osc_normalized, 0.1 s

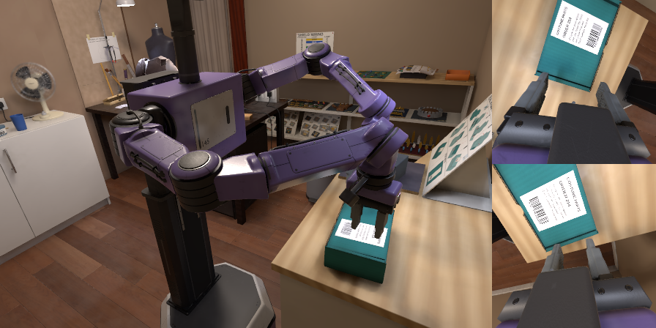R 602 -99 142, -2 10 -99, 99 -14 -3, 40. L 558 96 141, 6 -44 -90, -98 -21 4, 82. Base. Camera 678 -673 573, -50 75 -44, 85 53 -7

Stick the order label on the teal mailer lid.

[-0.050, -0.073, 0.047, 0.045, 0.009, -0.083, -0.05, -0.024, 0.061, 0.048, 0.056, 0.034, 0.091, -0.75, 0.000, 0.000, 0.000]
